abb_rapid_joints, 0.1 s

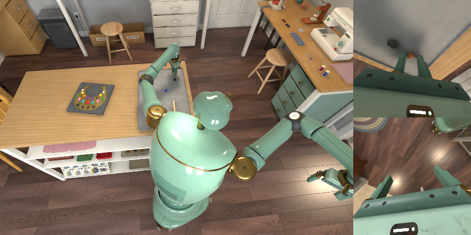R joints 128 13 62 108 15 132 3, 258 -565 193, 0 0 -100, 0 100 0, 110. L joints 91 54 -52 70 122 -135 30, 615 461 26, 2 0 -100, 50 86 1, 29. Torso joints 148. Base. Camera -243 -139 1009, 45 30 -84, 56 -83 0
T_ROB_R: MoveAbsJ [128.4,12.6,62.3,108.4,15.4,131.7,2.7], vmax, fine, tool0;
T_ROB_R: g_MoveTo 110.0;
T_ROB_L: MoveAbsJ [90.6,54.2,-52.3,70.3,121.7,-134.7,29.8], vmax, fine, tool0;
T_ROB_L: g_MoveTo 29.0;
Set_torso [148.1];
Set_base [0.0,0.0,0.0];

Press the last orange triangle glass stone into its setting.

T_ROB_L: MoveAbsJ [89.9,54.2,-52.1,70.6,121.0,-133.9,29.3], vmax, fine, tool0;
Set_base [0.1,0.0,0.0];
